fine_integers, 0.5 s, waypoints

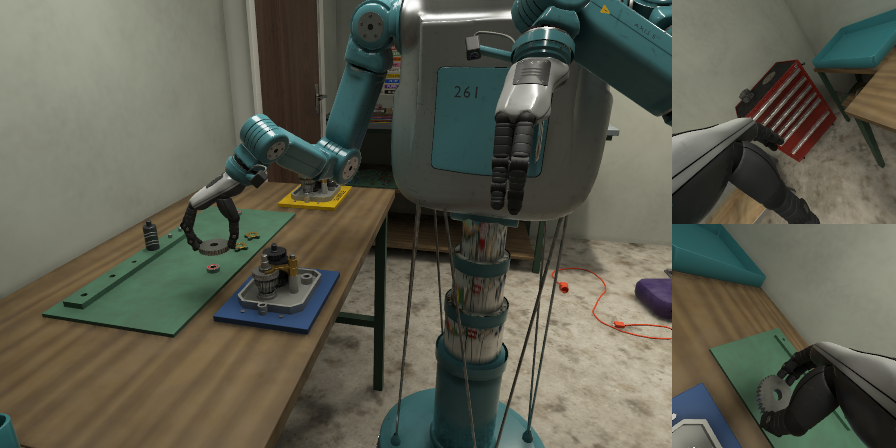R 365 -455 117, 1 -2 -100, 40 -91 2, 50, tips 15 14 124, 24 79 126, 6 79 125. L 468 66 316, 0 0 -100, -100 0 0, 96, tips 15 12 123, 21 -106 124, 4 -106 125. Base. Camera 1014 95 471, -85 -38 -37, -40 91 -2
36458,-45535,11736,30531,6453,162,4950,1527,1420,12441,2376,7889,12554,598,7851,12539,46825,6580,31561,-22218,22202,16,9600,1523,1198,12310,2115,-10569,12423,410,-10624,12529,0,0,0

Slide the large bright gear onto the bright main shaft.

35447,-35729,12456,30960,4049,90,3544,1597,2478,12328,2309,7328,12508,600,7317,12439,46819,6602,31527,-22214,22196,-14,9600,1522,1198,12310,2115,-10569,12422,410,-10624,12528,5,5,0
